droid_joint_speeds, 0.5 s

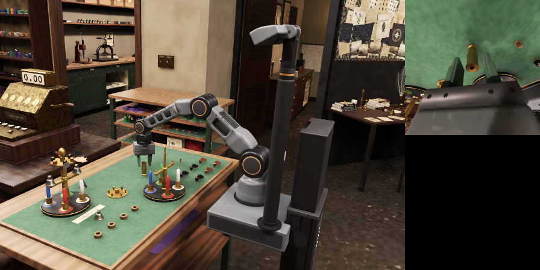R joints 0 45 75 0 60 45, 615 -1 79, 0 0 -100, -71 -70 0, 41. Torso joints 526. Base. Camera -301 1276 731, 41 -86 -30, -90 -44 4

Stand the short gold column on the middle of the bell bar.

[0.00, 0.00, 0.01, 0.00, -0.01, 0.00, 0.99, 0.000, 0.000, 0.000, 0.000]
